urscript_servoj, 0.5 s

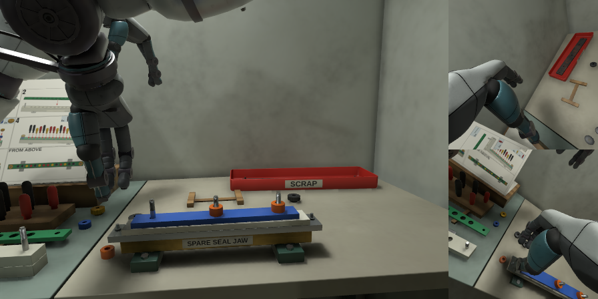R joints 137 12 -106 131 53 -70 95, 473 195 126, 0 -1 -100, 82 57 0, 34, tips 21 31 153, 34 85 154, 9 85 154. L joints 79 45 -7 119 51 -115 28, 676 361 312, 0 0 -100, -100 0 0, 119, tips 21 14 152, 30 -130 154, 6 -130 154. Torso joints 359. Base. Camera 231 -173 242, 83 53 -17, 53 -85 -3
servoj([2.3966, 0.2029, -1.8578, 2.2916, 0.9333, -1.2270, 1.6658]) # right
rq_move(182) # right
set_thumb([0.021, 0.031, 0.153]) # right
set_index([0.034, 0.085, 0.154]) # right
set_middle([0.009, 0.085, 0.154]) # right
servoj([1.3866, 0.7808, -0.1188, 2.0841, 0.8988, -2.0107, 0.4807]) # left
rq_move(0) # left
set_thumb([0.021, 0.014, 0.152]) # left
set_index([0.030, -0.130, 0.154]) # left
set_middle([0.006, -0.130, 0.154]) # left
set_torso([0.359])
set_base([0.000, 0.000, 0.0000])

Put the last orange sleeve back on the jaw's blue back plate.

servoj([2.2985, 0.1619, -1.9559, 2.2657, 0.7705, -1.2281, 1.7296]) # right
set_middle([0.009, 0.085, 0.155]) # right
servoj([1.3954, 0.7782, -0.1160, 2.0814, 0.9001, -2.0159, 0.4789]) # left
set_torso([0.356])
set_base([0.000, 0.000, 0.0002])
